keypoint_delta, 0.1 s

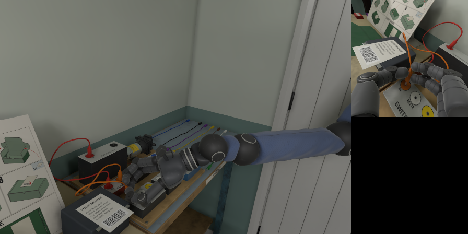R -102 409 545, -86 50 -10, -23 -20 95, 3, tips 0 -13 158, 15 13 160, -15 12 161. Base. Camera 1304, 3 33 94, 100 -8 0

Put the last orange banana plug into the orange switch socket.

R499503501499500503501502495t500504498i500497499m500494497 B500500500
